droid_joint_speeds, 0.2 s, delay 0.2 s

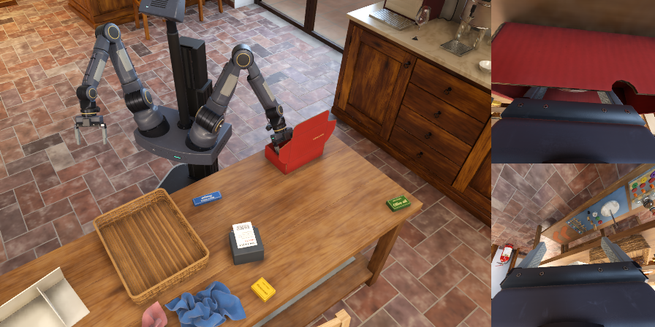R joints -22 -10 -28 129 -12 31 -28, 384 -250 914, 49 21 -85, -40 92 0, 110. L joints -6 -23 -116 123 63 21 -119, -17 588 785, 31 49 -82, -85 53 0, 90. Torso joints 397. Base. Camera 1355 921 2112, -65 -27 -71, -38 93 0

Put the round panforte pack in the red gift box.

[0.00, 0.00, 0.00, 0.00, 0.00, 0.00, 0.00, 0.00, 0.00, 0.00, 0.00, 0.00, 0.00, 0.00, 0.00, 0.04, 0.000, 0.000, 0.000, 0.00]
